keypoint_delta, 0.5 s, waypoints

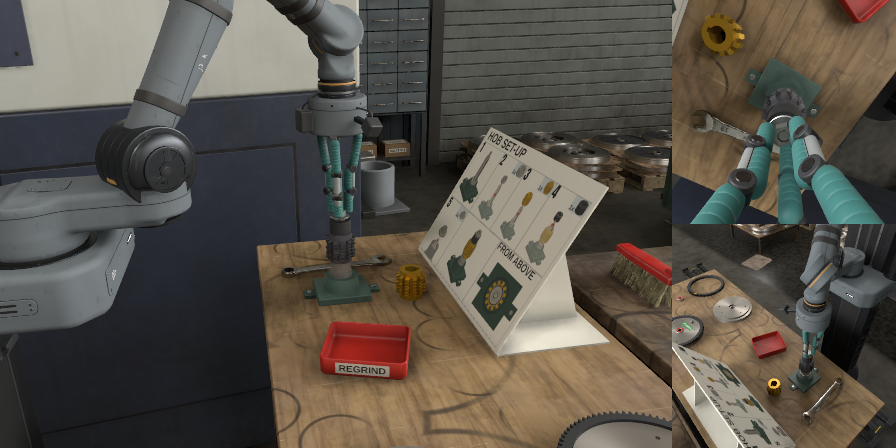R -2 364 1032, 0 100 0, -14 0 -99, 18. Base. Camera 538, -1 36 93, 100 2 0

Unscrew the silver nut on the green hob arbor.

R500500501501500511498500489 B500500500
